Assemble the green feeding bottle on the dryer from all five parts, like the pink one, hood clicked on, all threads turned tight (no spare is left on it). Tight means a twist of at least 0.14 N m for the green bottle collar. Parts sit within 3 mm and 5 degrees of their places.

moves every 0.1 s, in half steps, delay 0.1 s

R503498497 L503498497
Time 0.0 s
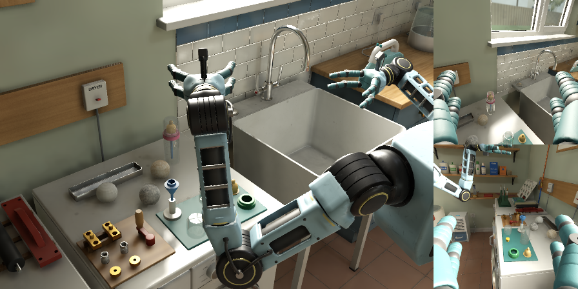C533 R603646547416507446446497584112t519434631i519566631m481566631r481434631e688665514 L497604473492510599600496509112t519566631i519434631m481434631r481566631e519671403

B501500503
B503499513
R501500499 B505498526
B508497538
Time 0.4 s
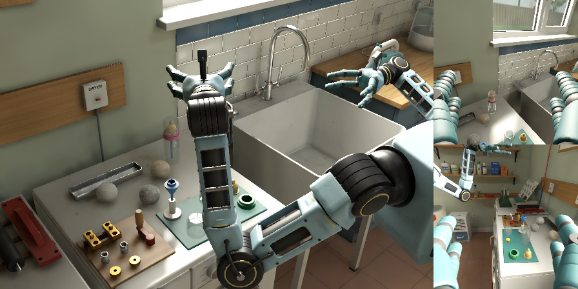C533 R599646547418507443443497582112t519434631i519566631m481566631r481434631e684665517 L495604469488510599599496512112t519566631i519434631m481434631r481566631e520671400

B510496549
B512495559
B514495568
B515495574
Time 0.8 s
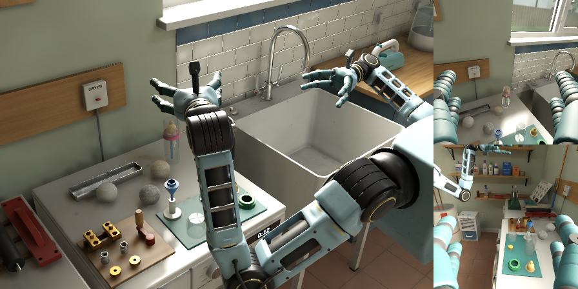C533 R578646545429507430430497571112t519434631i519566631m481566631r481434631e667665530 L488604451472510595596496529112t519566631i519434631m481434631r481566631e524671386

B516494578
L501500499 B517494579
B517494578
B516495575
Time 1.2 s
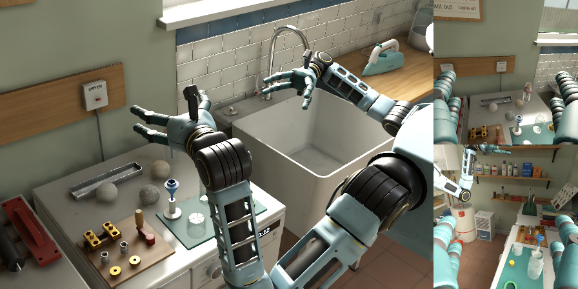C533 R549646536447507416415497553112t519434631i519566631m481566631r481434631e640665541 L484604425451510587587496549112t519566631i519434631m481434631r481566631e534671369

B514495571
B513495564
B511496554
B509497543
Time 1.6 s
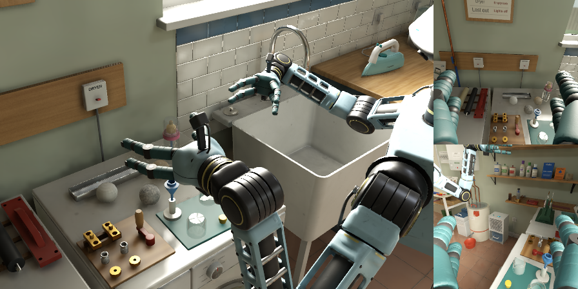C533 R528646523463507407407497537112t519434631i519566631m481566631r481434631e616665546 L485604402436510576576496565112t519566631i519434631m481434631r481566631e544671357

B506498531
B504498518
hold
hold
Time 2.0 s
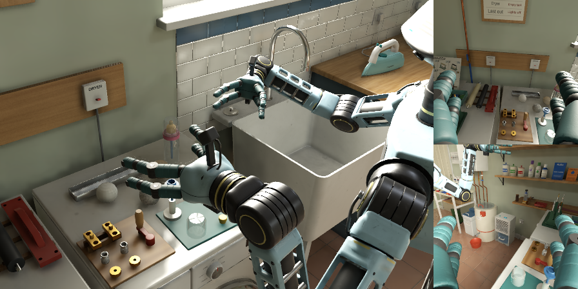C533 R522646519469507405405497531112t519434631i519566631m481566631r481434631e608665547 L486604395431510572572495569112t519566631i519434631m481434631r481566631e548671354

hold
hold
hold
R485514492504512496500t500503500i500497500m500497500r500503500 L494518514t500497500i500504500m500504500r500496500
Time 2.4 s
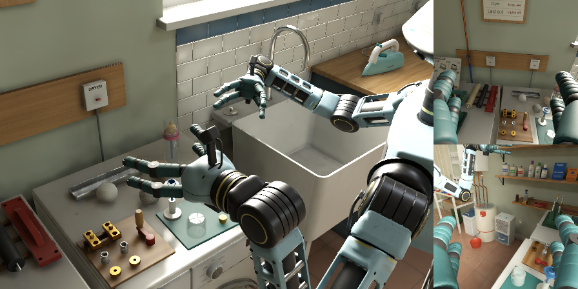C533 R522646519469507405405497531112t519434631i519566631m481566631r481434631e608665547 L486604395431510572572496569112t519566631i519434631m481434631r481566631e548671354

R467528484508522490500t500512500i500488500m500488500r500512500 L487538530499502499500t500488500i500512500m500512500r500488500
R449542479514534485500 L479568551497504497500t500488500i500512500m500512500r500488500
R439548474515540484500t500511500i500489500m500489500r500511500 L474588564496506498500t500489500i500511500m500511500r500489500
R435554473516544482500t500511499i500490499m500490499r500510499 L472604574494506497500t500490500i500511500m500511500r500489500
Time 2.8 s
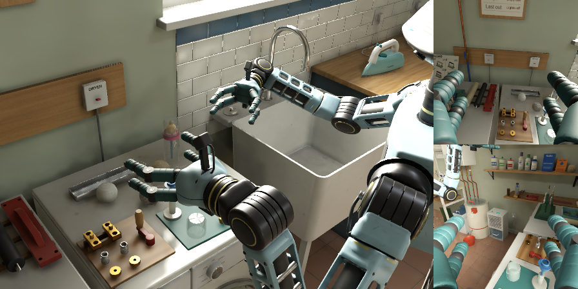C533 R515652516456515411410501545092t519446631i519554632m481554632r481446632e609667546 L482613402433512573573495568092t519554631i519446631m481446631r481554631e551676357

R434554471516546482500t500511500i500489500m500489500r500511500 L475612577494508497500t500496501i500507501m500507501r500493501
R432554470518546481500t500511500i500489500m500489500r500511500 L485616579494508497500t500483500i500526500m500526500r500474500
R432554470517546480500t500512500i500488500m500488500r500512500 L492620577494506497500t500498500i500503500m500503500r500497500
R431554471517546480500t500512500i500489500m500489500r500511500 L499622576494506497500t500484499i500523498m500523498r500477498e562546539
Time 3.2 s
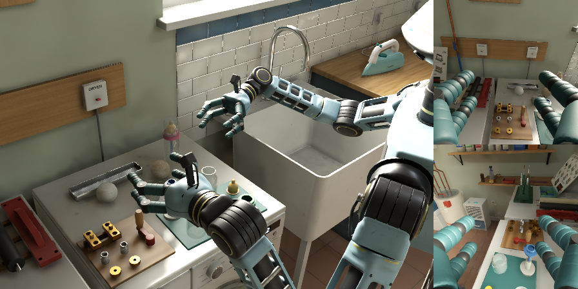C533 R503661511438529427424505565067t519460631i519542631m481542631r481458631e610669545 L478632414436515575576496565062t519541632i519462632m481462632r481537632e559685363

R431554471518546481500t500510500i500489500m500489500r500511500 L505622577494506497500t500505499i500491499m500491499r500509499e563542540
R429554469518546481500t500505500i500495500m500495500r500505500 L512622576496506498500i500492499m500492499r500508499
R431554468518546481500t500503500i500495500m500495500r500505500 L519622575496506498500
R429552467516546482500t500503499i500496499m500496499r500504499 L526622574496506498500
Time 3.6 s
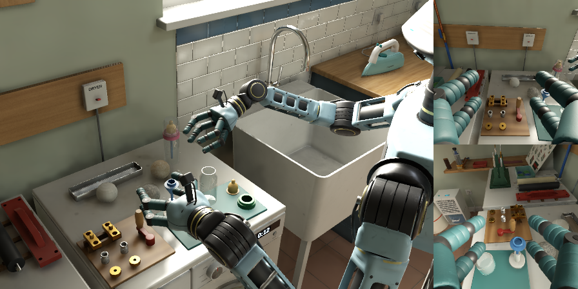C533 R490671507427543447443505582049t519469631i519534631m481534631r481466631e605667542 L479652427438518577578497563072t519545631i519457631m481457631r481543631e571691369

R431554468518544484500t500508499i500488498m500488498r500512498 L533620572496506498500
R434556468516540485500t500499500i500498500m500498500r500502500 L540618571496506498500e572518529
R440562473515534487500t500498500 L546616572496506498500e572514529
R453564481509524492500 L554612572496506498500e571508528
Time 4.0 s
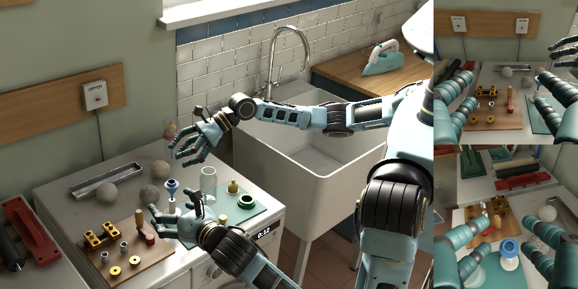C533 R479681502422554468463502593041t519471631i519528631m481528631r481472631e596666535 L485672439441520578579498561075t519546631i519454631m481454631r481546631e583694374

R467562487 L560610572497508500500e570502523
R483544493 L568606573497508500500
L574602573499508501500
L581598572499506501500
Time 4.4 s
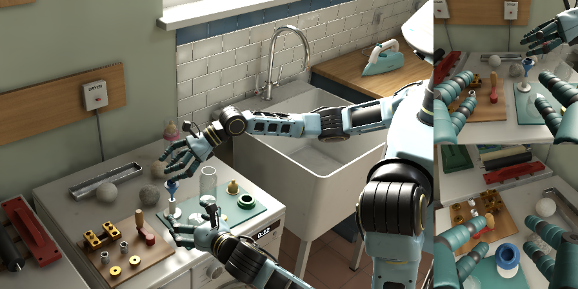C533 R474689501421556473468501595044t519470631i519530631m481530631r481470631e593667530 L495690451444521580582499558075t519546631i519454631m481454631r481546631e595694377

L584594569499506501500
L582590564499506501500e549490507
L574588555e526490490
L550580538500504500500e493492466
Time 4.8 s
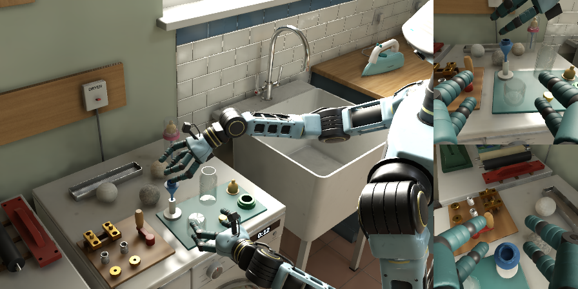C533 R475689501421556474469500595044t519470631i519530631m481530631r481470631e593667530 L507705462446520581583500556075t519546631i519454631m481454631r481546631e603693378

L530570519e467494449
L512548505e464496457
hold
R501498499
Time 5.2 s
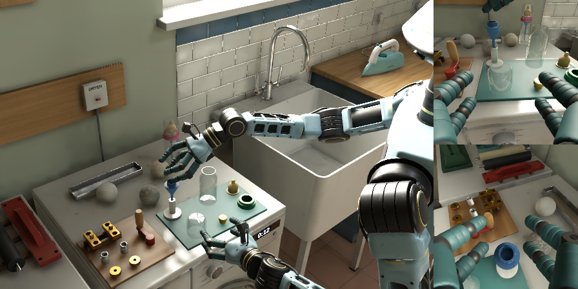C533 R474689501421556474469500595044t519470631i519530631m481530631r481470631e593667530 L511714464446520582584500555075t519546631i519454631m481454631r481546631e599692371

L503500500
hold
hold
hold
hold
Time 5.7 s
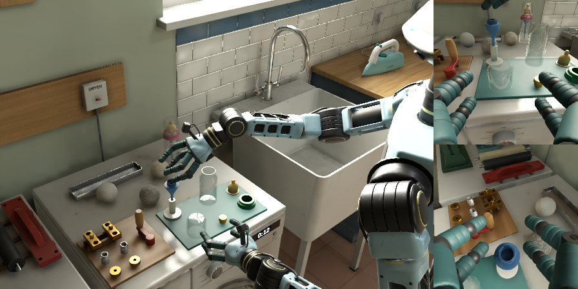C533 R474689501421556474469500595044t519470631i519530631m481530631r481470631e593667530 L511715464447521582584500555075t519546631i519454631m481454631r481546631e599692371

R504498499 L503498500
L504498499
hold
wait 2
R501514501
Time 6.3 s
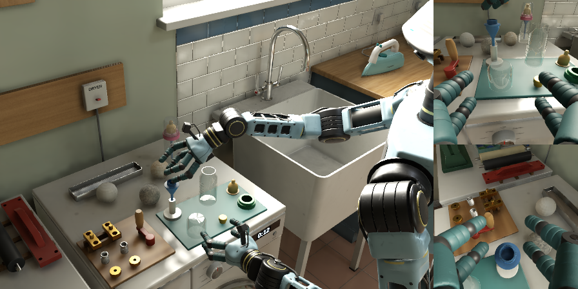C533 R475689501421556474469500595044t519470631i519530631m481530631r481470631e593667530 L511715464447520582584500555075t519546631i519454631m481454631r481546631e599691371

R500530503501500499500
R500542503
R501542501
R503530500
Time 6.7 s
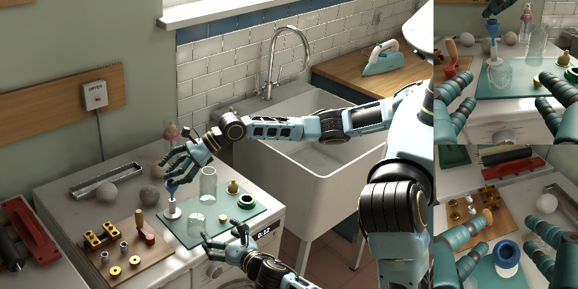C533 R474695501422556474469500595044t519470631i519530631m481530631r481470631e593668529 L511715464447521582584500555075t519546631i519454631m481454631r481546631e599691371

R503514500
hold
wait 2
Rm500493500r500507500
Rm500488500r500512500
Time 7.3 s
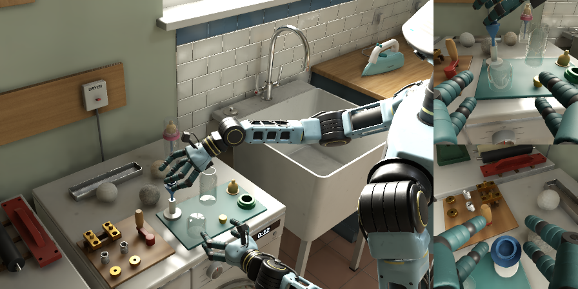C533 R474697501422556474469500595044t519470631i519530631m481530631r481470631e593669528 L511715464447521582584500555075t519546631i519454631m481454631r481546631e599691371

Rm500484498r500516498
Rm500484497r500516497
Rm500484496r500516496
Rm500482494r500518494
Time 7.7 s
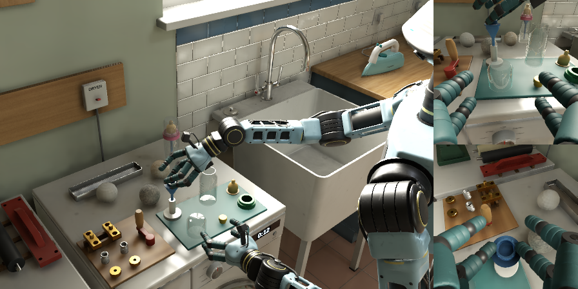C533 R474697501422556474469500595044t519470631i519530631m481519631r481481631e593669528 L511715464447521582584500555075t519546631i519454631m481454631r481546631e599691371

Rm500482493r500518493
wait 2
R503474500500502500500
R503446500
R503418500501504501500
R506404500501504501500e491472519
